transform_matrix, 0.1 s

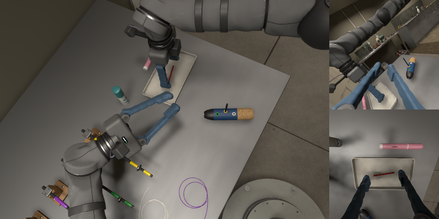R 688 -58 890, 0 0 -100, 50 -86 0, 84. L 566 39 1008, -15 -99 -6, -68 14 -72, 20. Camera 352 144 1579, 34 -14 -93, -69 -71 -15
right matrix: 0.864 0.504 0.002 0.688 0.504 -0.864 0.001 -0.058 0.003 0.000 -1.000 0.890; gripper: 0.084
left matrix: -0.715 -0.684 -0.145 0.566 0.065 0.142 -0.988 0.039 0.696 -0.715 -0.057 1.008; gripper: 0.020

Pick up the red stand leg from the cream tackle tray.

right matrix: 0.863 0.505 0.004 0.687 0.505 -0.863 0.002 -0.058 0.004 0.000 -1.000 0.874
left matrix: -0.715 -0.684 -0.146 0.566 0.065 0.142 -0.988 0.039 0.696 -0.715 -0.057 1.008
